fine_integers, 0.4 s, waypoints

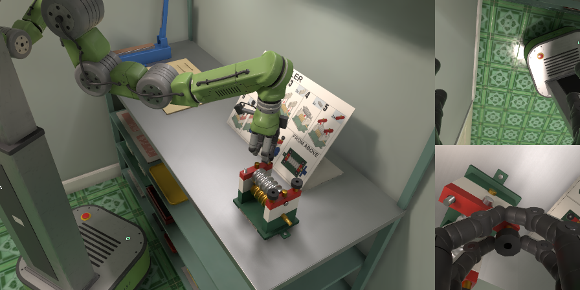R 197 -688 158, 0 0 -100, 100 7 0, 0, tips 19 -7 142, 18 4 141, -18 19 146, -18 -19 146. L 418 257 161, 0 0 -100, -38 -92 0, 126, tips 18 74 147, 18 -74 147, -18 -74 147, -18 74 147. Base. Camera -535 -936 809, 68 36 -63, 48 -88 2
19689,-68819,15819,-21443,-22940,78,0,1855,-724,14207,1842,401,14075,-1842,1932,14607,-1842,-1919,14641,41801,25672,16115,-30804,6122,27,12610,1841,7399,14658,1842,-7407,14654,-1842,-7408,14654,-1842,7406,14655,0,0,0

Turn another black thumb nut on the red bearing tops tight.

21246,-69533,15827,-29622,-10458,-18,1023,1855,-1127,14371,1842,866,14260,-1842,821,14221,-1842,-597,14208,41820,25638,16107,-30807,6124,27,12610,1841,7399,14658,1842,-7408,14654,-1842,-7408,14654,-1842,7406,14654,8,-2,1
